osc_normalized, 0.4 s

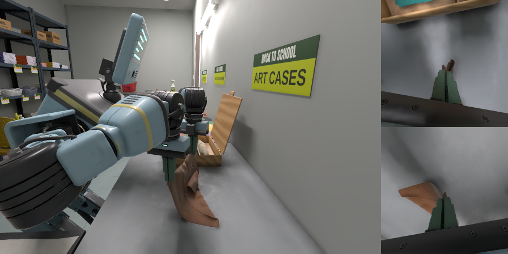R 423 -270 124, 2 6 -100, -96 29 0, 2. L 485 -55 123, -1 -2 -100, 96 -29 0, 2. Base. Camera 495 -791 398, -3 97 -23, 100 3 2

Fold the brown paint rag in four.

[-0.028, 0.067, 0.219, 0.008, 0.004, 0.186, 1.00, -0.183, 0.102, 0.217, -0.003, -0.011, 0.186, 1.00, 0.000, 0.000, 0.000]
